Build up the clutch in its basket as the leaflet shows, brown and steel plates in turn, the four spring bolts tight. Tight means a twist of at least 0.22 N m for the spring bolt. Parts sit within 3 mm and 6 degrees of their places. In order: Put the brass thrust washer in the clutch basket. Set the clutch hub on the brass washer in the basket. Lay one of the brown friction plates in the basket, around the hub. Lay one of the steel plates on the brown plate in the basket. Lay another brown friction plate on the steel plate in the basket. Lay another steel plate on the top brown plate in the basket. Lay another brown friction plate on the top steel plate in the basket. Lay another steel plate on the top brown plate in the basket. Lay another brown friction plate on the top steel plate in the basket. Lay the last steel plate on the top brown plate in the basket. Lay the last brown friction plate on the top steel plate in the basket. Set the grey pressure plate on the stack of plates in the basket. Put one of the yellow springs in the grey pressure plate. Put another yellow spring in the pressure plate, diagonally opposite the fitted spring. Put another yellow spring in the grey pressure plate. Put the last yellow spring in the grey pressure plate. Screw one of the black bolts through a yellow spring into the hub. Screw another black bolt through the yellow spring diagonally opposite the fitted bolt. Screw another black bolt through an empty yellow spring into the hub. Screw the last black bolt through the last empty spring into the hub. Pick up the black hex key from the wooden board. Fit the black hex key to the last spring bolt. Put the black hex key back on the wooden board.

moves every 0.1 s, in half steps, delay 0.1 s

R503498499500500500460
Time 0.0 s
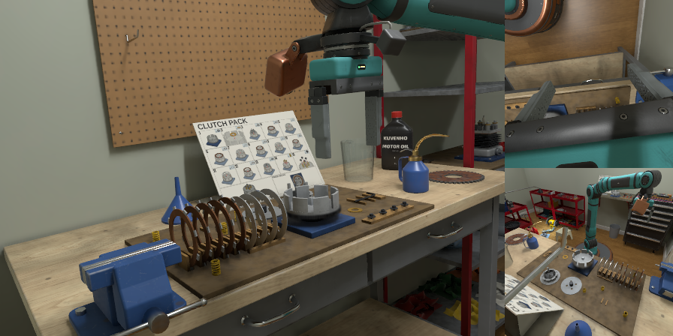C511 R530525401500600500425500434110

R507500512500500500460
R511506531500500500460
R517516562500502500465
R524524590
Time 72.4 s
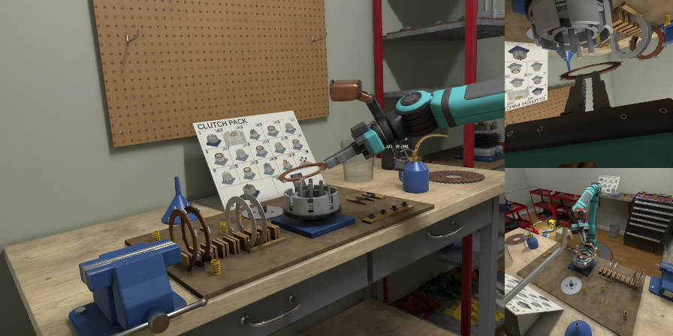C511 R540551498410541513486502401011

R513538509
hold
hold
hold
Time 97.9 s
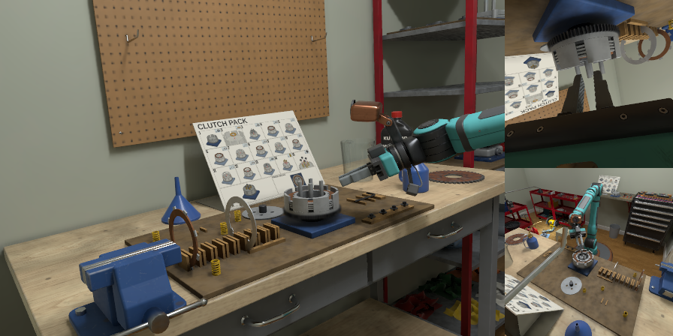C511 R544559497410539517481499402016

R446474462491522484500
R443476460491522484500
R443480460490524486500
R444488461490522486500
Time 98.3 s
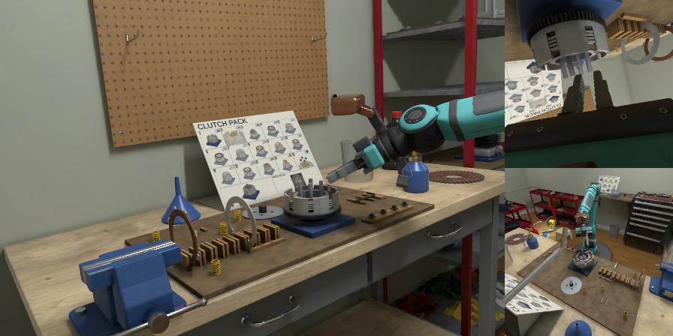C511 R535556491417549525469496405016

R444492461492522487500
R443496460493522486500
R443496460491524484500
R443494460491524484500
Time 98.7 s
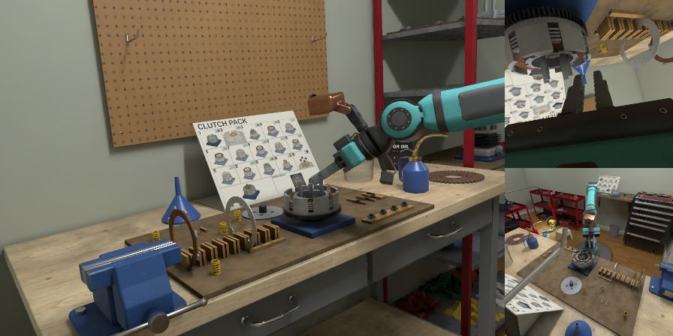C511 R525555484425557533457495410016

R443496460491526484500
R443496460491524484500
R444496458491524484500
R444496458491524484500
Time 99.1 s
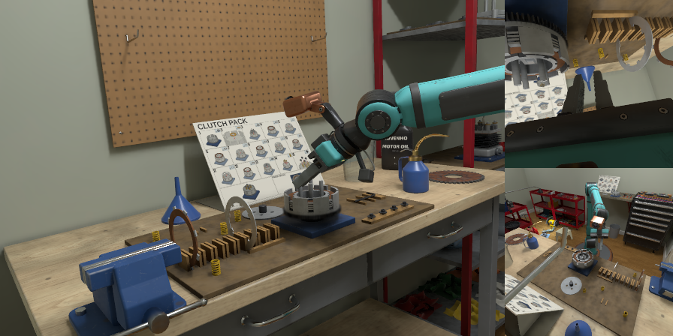C511 R517555479434565538446494416016

R444498458491524484500
R442498457491524484500
R442498457489524483500
R445496456489524483500
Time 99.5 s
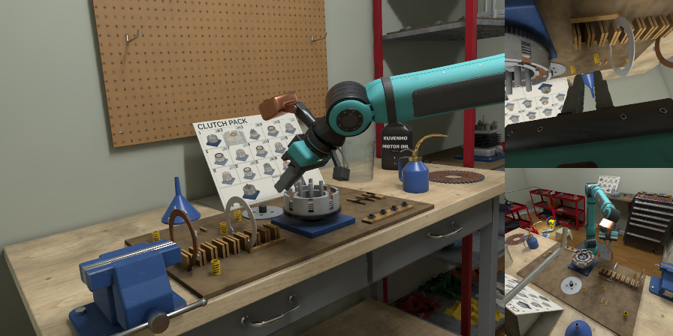C511 R507555472446572543434496425016

R445496456489522483500
R447496457491522484500
R447496457490522486500
R454498465492520487500
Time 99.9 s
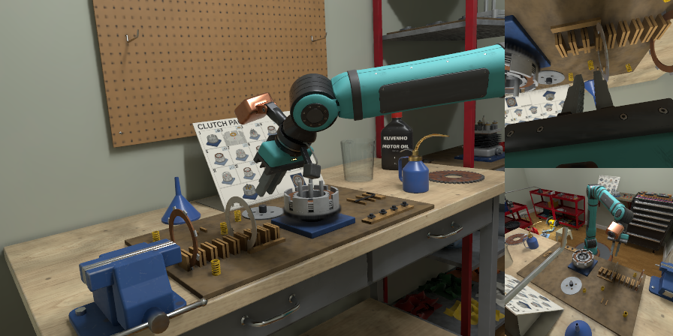C511 R496555464460580545423498436016

R466500472494516491500
R481500482
R492498490498504496500
hold
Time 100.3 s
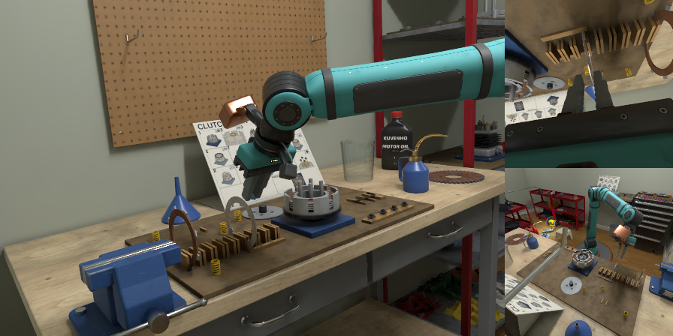C511 R491555461467583545419500441016

hold
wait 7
R503496502
R505496503
hold
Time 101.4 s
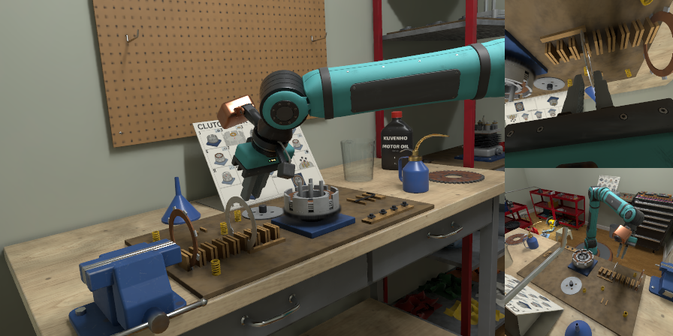C511 R491555461468583545419500441016

hold
hold
R498512506
R491526513502500501500
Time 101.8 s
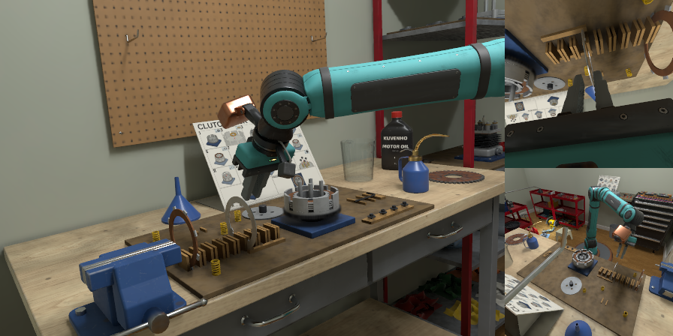C511 R491555461468583545419500441016

R488536518
R487534520
R492524516
R496512509
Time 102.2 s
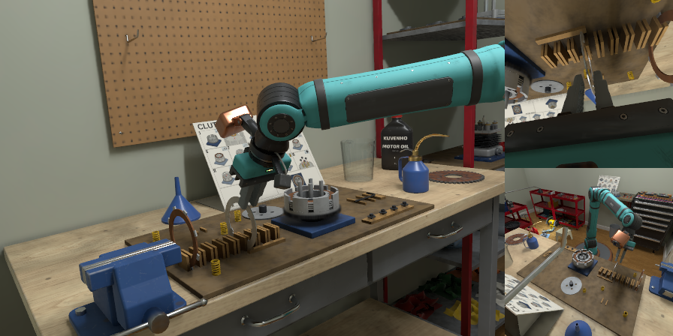C511 R489561464467583545419500441016

hold
hold
R502498501499500502484
hold
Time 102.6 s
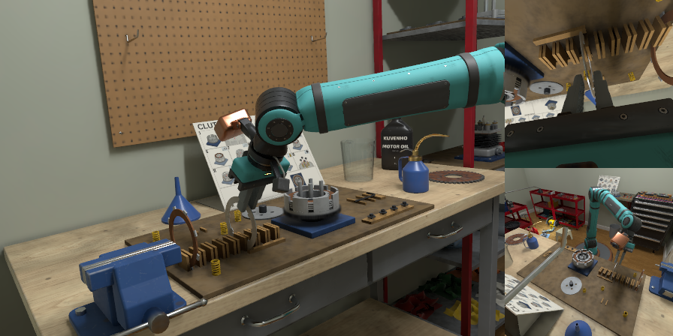C511 R488562464467583545419500441016

hold
hold
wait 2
R503478499
R504456501
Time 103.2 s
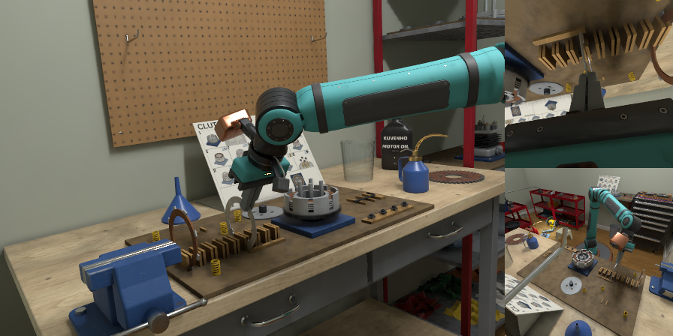C511 R488562465467583545419500441001

R509426504498500503500
R519414511492500509500
R541432529478498522500
R563462549465498534500
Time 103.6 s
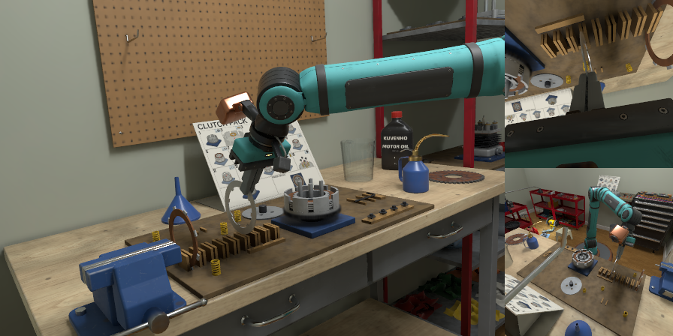C511 R490551466465583543419496441001

R582484564454498544500
R589492569451498549500
R591496570450496551500
R591496570450496551500
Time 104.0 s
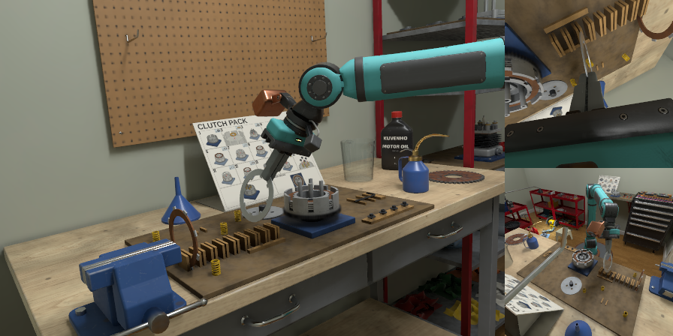C511 R504549477442579518427458446001

R591494570450498551500
R591490570451498549500
R591490570451500549500
R591488573451498549500
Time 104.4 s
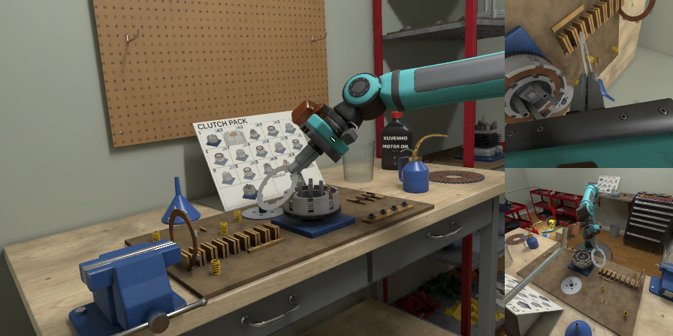C511 R519549488421562496444426462001

R590488574450498551500
R590488574450498551500
R581504566456498545500
R567526554466500537500
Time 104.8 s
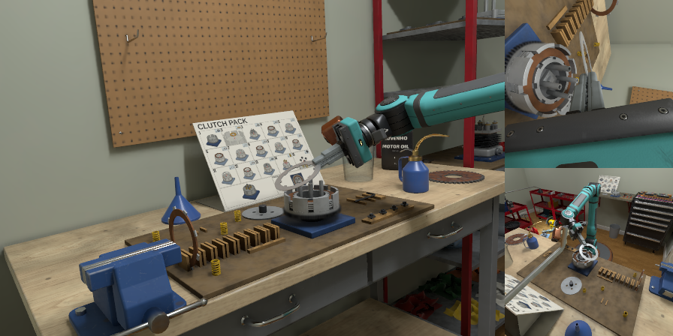C511 R534548500408535481468406485001

R544542534477500523500
R523548515
R508536503
hold
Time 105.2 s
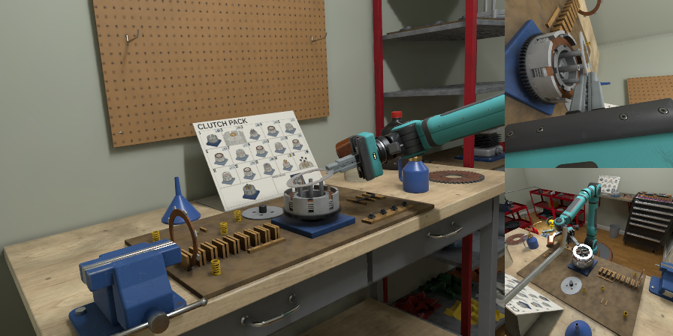C511 R539555504405523478478403495001

hold
hold
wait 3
R501498498499500502500
hold
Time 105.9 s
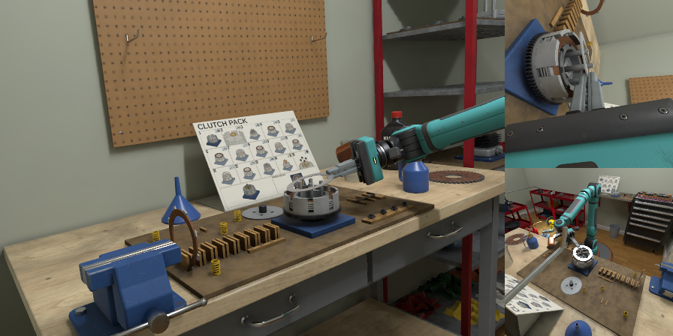C511 R539556504405523478478403495001

hold
hold
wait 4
R501502498502498501500
R501506498
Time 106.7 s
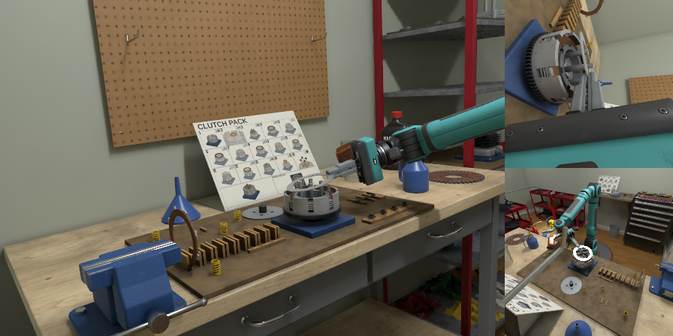C511 R539557504405522478478403495001

R501512498
R501514498
R502516497
R501514498
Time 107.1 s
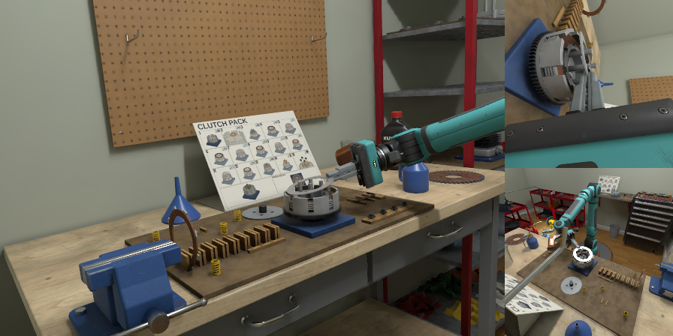C511 R539559504405522477478403494001

R501512498
R499510497
R501506498
R501502498
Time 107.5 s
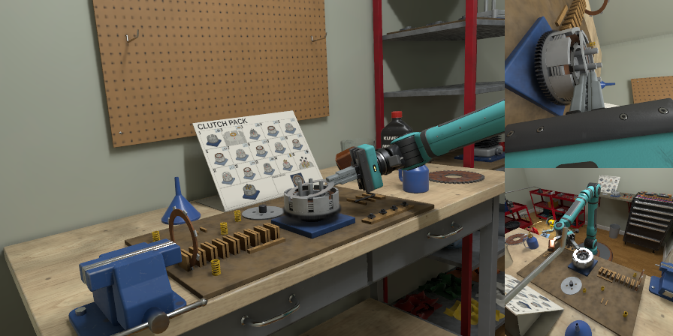C511 R539561504405522477478403494001

R501500498
R501500498500500500510
R501500498500500500508
hold
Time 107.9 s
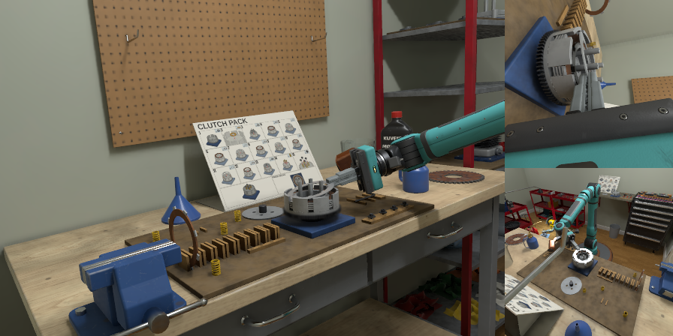C511 R539562504405522477478403495009

hold
R503496499
R512494501
R519490503
R528486504
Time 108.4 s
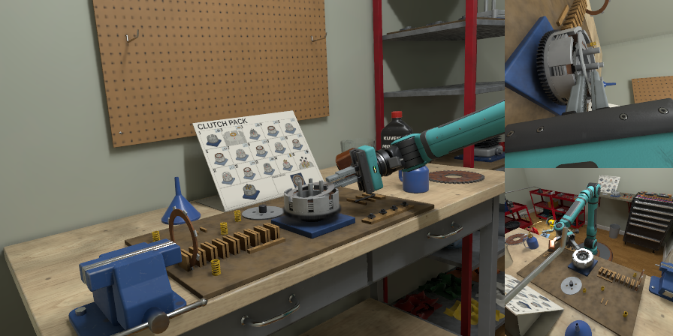C511 R540562504405522477478403495008

R532482507
R532476507
R527474506
R519480503
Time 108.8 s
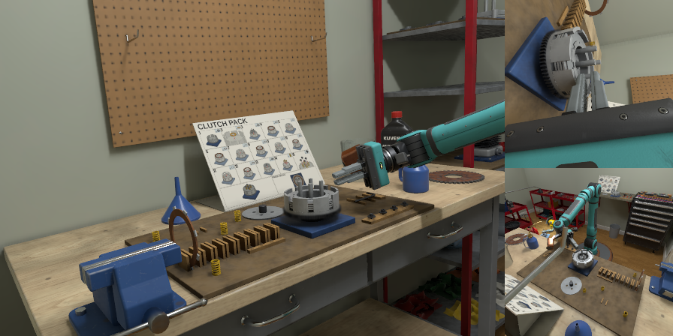C511 R544559505405522477478403494008

hold
hold
hold
R492484490507494497500
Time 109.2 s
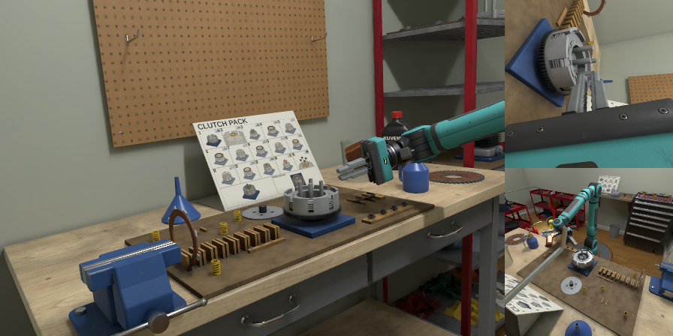C511 R546557506405522477478403495008

R478472478514488493516
R456458458526478486500
R436454441538470479500
R419466427548460474500
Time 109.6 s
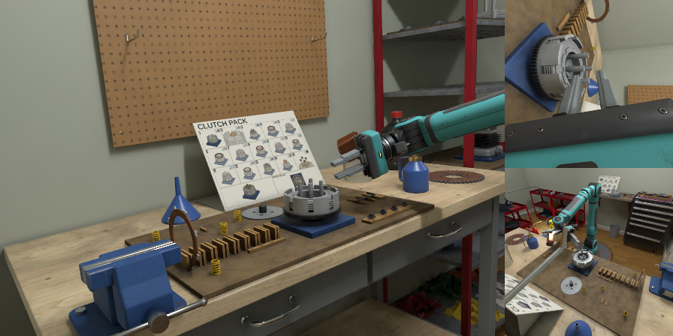C511 R540552501410532471473406480024

R410482419555454472500
R405496415557452468500
R403502414559450469500
R402504416559450469500
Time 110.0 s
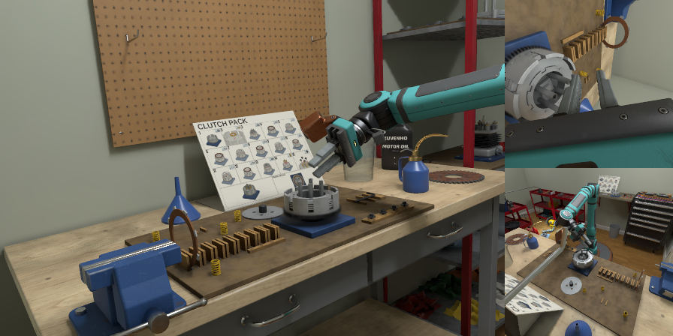C511 R524550487427557463468423445024

R404504417559450469500
R404502420559450469500
R404502420559452469500
R404500424559452469500
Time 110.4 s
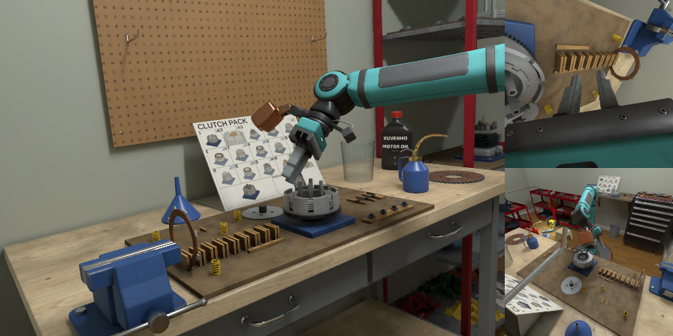C511 R508551474450581469477453415024

R404500424559452469500
R404498427559450469500
R404498427559450469500
R403496429559450469500
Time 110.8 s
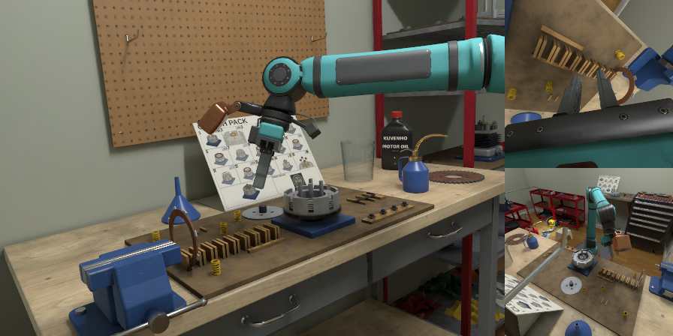C511 R493552464470594485495483402024

R403494429559452469500
R402492430559452469500
R402492430559452469500
R403492433557452468500
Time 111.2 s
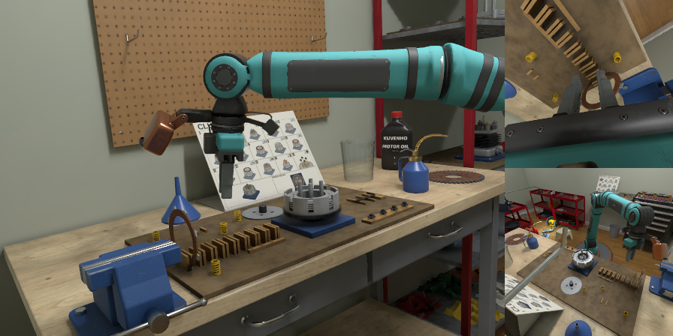C511 R475551451490598516526518405024

R406492435554454469500
R423494446545462475500
R443496460535472483500
R469496477521484490500
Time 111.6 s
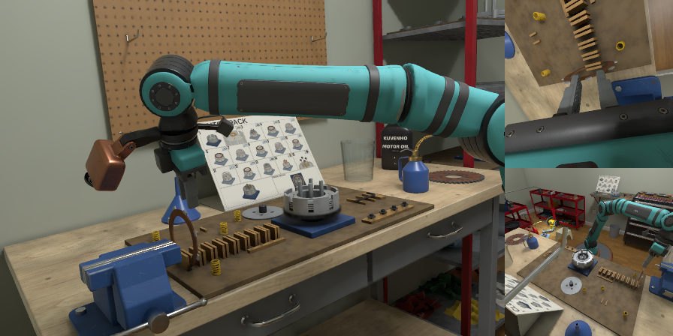C511 R460551442499591541551536422024

hold
R497496498
hold
hold
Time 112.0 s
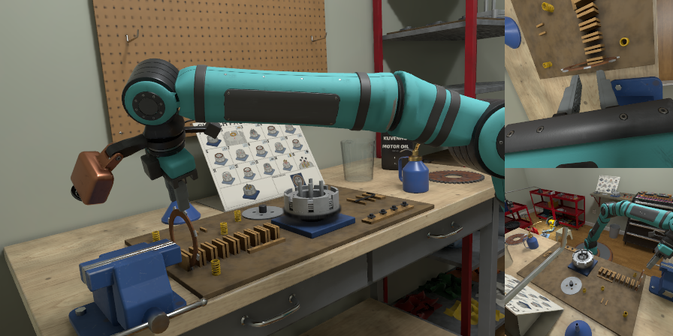C511 R458550441500589545554538425024

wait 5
R504496501
R506496502
hold
hold
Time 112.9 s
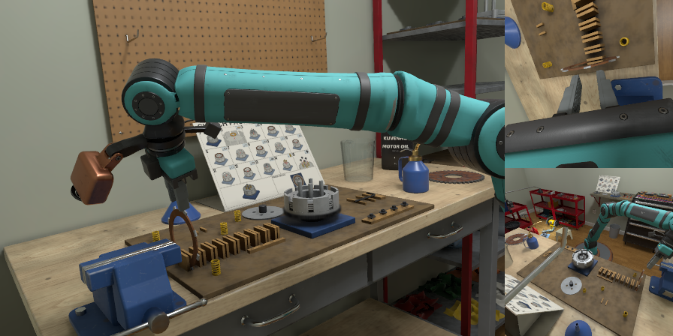C511 R458551441500589545554538425024

hold
R502510508
R502522516
R501530520
R502528518
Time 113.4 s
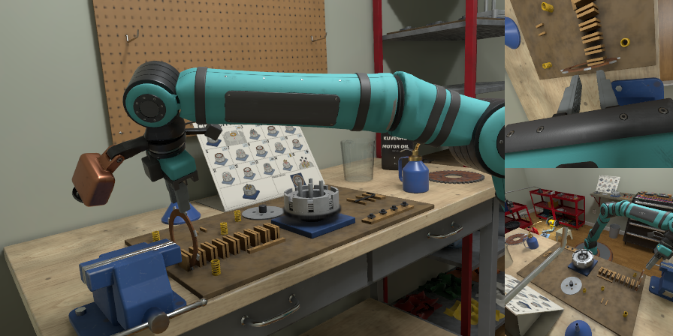C511 R458552442500589545554538425024

R504520512
R504512508
hold
hold
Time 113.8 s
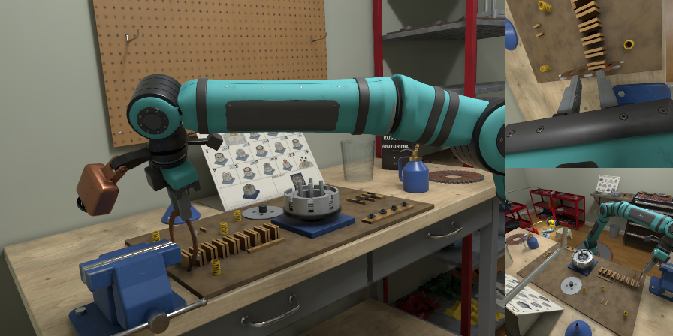C511 R458557444500589545554538425024

hold
R503498499499500502476
hold
hold
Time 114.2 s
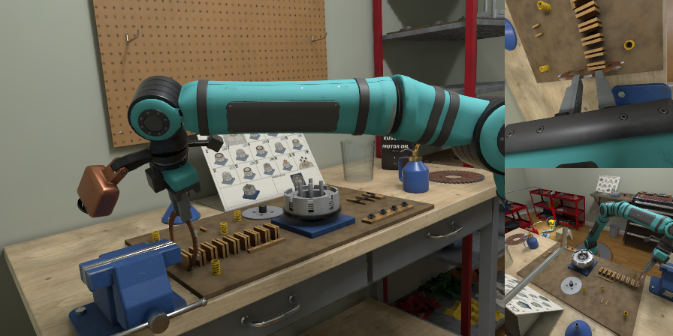C511 R458557444499589545554538425012

hold
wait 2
R503474499
R504450501
R516426508498500506500
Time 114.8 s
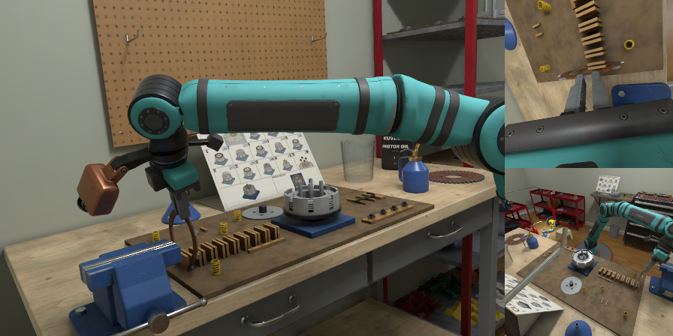C511 R458556444499589545554538425011

R531418518494502513500
R559436537488506526500
R583464553483510537500
R601490565477512545500
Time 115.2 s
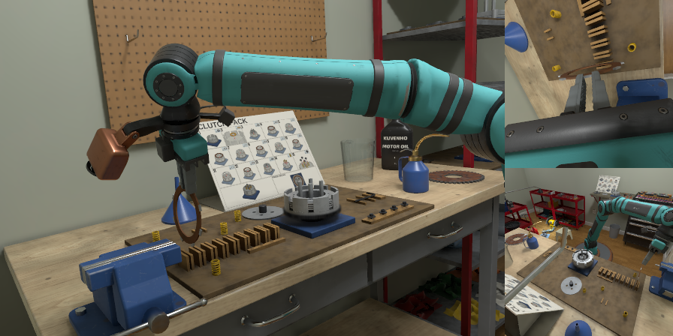C511 R466544449490591540547540422011

R609500570474514550500
R611504571474514550500
R613506572476514551500
R613506572476514551500
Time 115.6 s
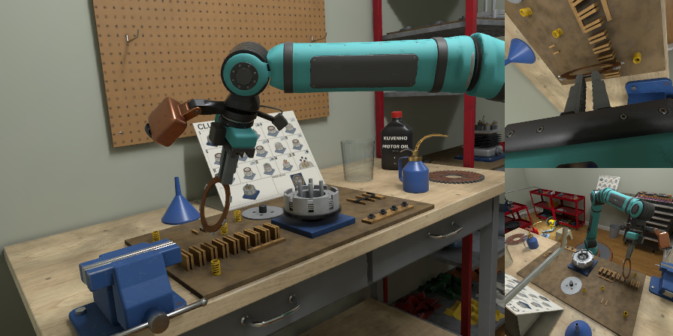C511 R483545461467590529530539413011

R614504574476514551500
R614504574474514550500
R614502574474514550500
R614502574476514551500
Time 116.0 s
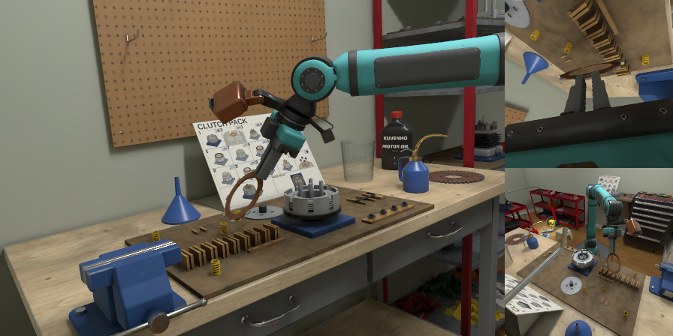C511 R502546473443580520512532406011

R616500575476514551500
R615500576476514551500
R617500577476516551500
R614500578475516548500
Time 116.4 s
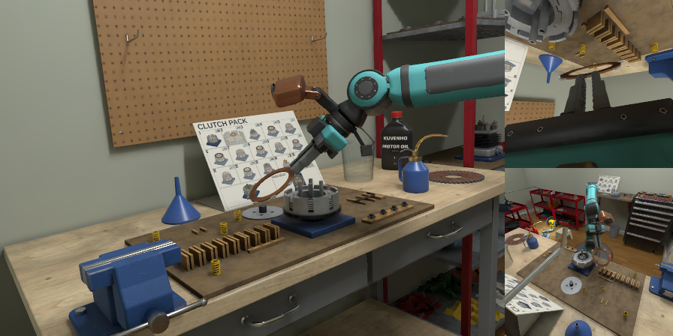C511 R521547485423562514497519402011

R613500575475516548500
R602514570477514545500
R592530561481512540500
R565544543487508527500
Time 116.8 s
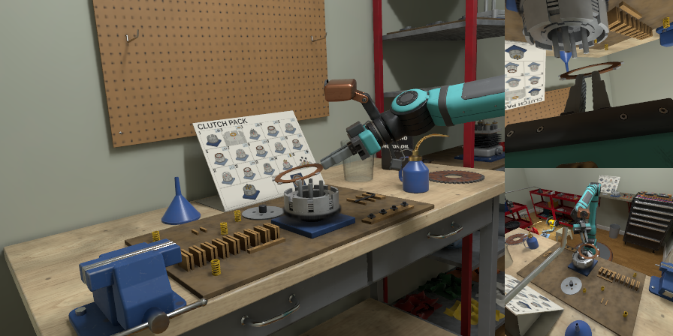C511 R536548495411544514487505401011

R537550524
R513540509498502506500
hold
R501508498
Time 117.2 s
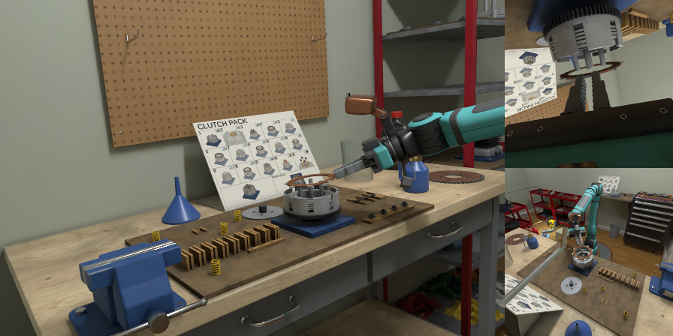C511 R543556500408536515484500401011

hold
hold
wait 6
R501498496
hold
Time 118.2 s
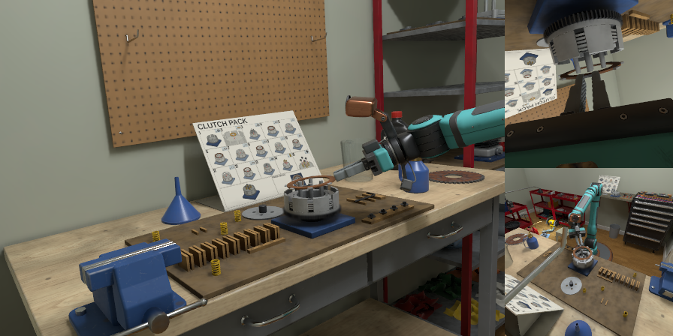C511 R543557500408536515484500401011

hold
hold
R498508499
R498520499499500497500
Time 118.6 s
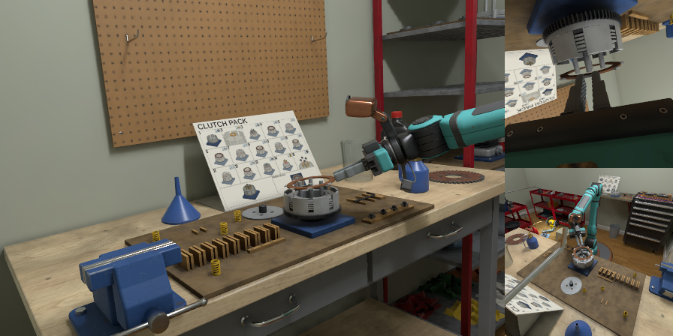C511 R542557499408536515484500401011

R498526499
R501526498
R501518498
R501510498500500500510
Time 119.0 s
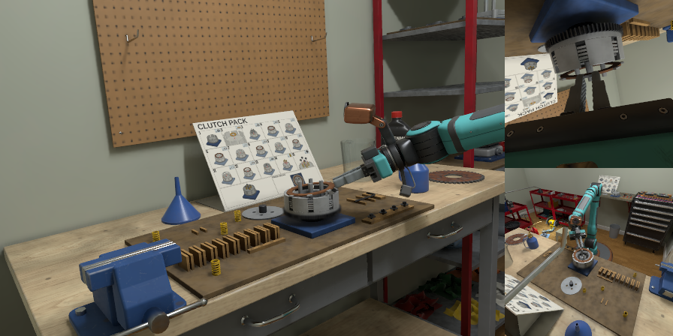C511 R542562499408538515484500401011

R501504498500500500509
hold
hold
hold
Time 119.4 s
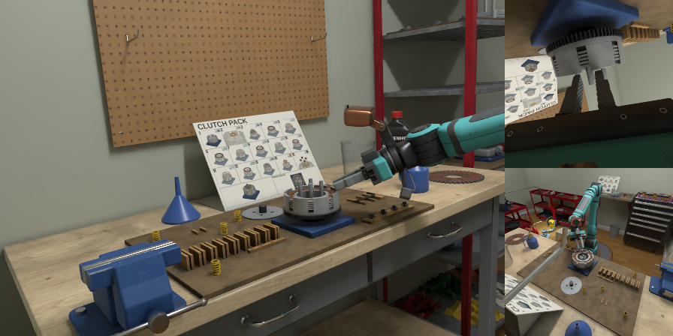C511 R542563499409538515484500401020

hold
R519488496
R531476497498500499524
R517460507494508491500
R487454523487516479500
R457454536481522471500
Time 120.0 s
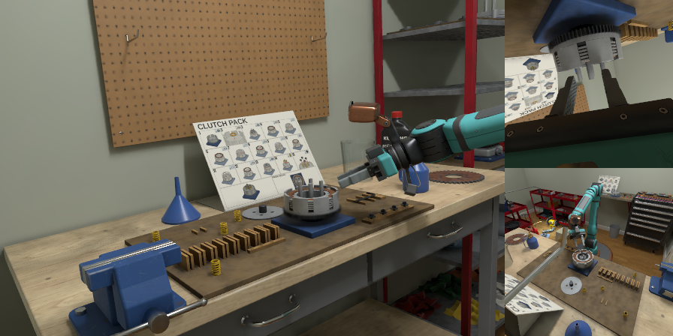C511 R545560499409539515484499401044

R442462543478526464500
R436472546477528463500
R435484548475530462500
R435494548475532462500
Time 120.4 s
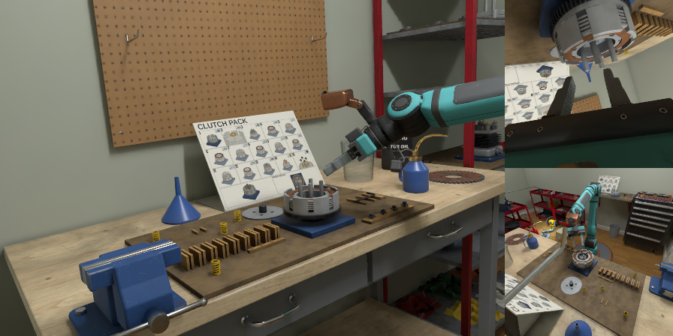C511 R537554506420557520470491405044

R436504549478532461500
R437514544478530461500
R437526544477530463500
R437534544475530462500
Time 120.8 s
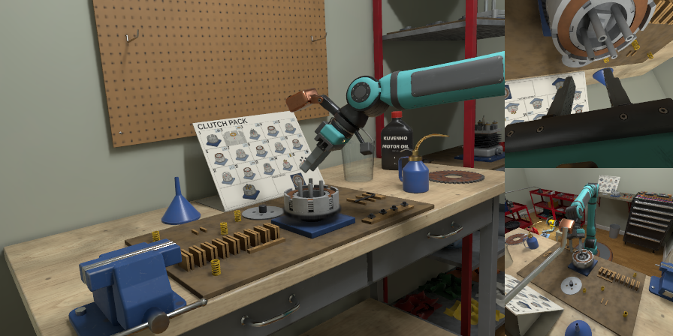C511 R524555515442578522450487414044

R438540543475530462500
R438542543476530460500
R439546541476530460500
R437548540475528462500
